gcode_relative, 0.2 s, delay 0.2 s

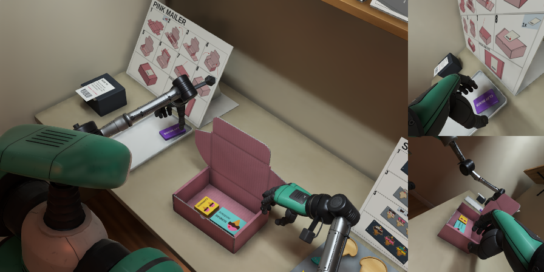R 528 -177 151, 0 38 -93, 0 93 38, 26, tips 15 26 125, 21 67 125, 4 68 125, -13 68 122, -28 70 109. L 691 333 73, 0 -3 -100, -25 -97 3, 67, tips 15 -6 125, 21 -88 125, 4 -88 125, -13 -88 122, -28 -89 109. Base. Camera -252 -645 1250, 55 49 -68, 67 -74 0

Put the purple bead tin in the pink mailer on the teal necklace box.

T2 G91 G1 X-0.2 Y-2.1 Z-15.1 A0.0 B0.0 C0.0 S67.3
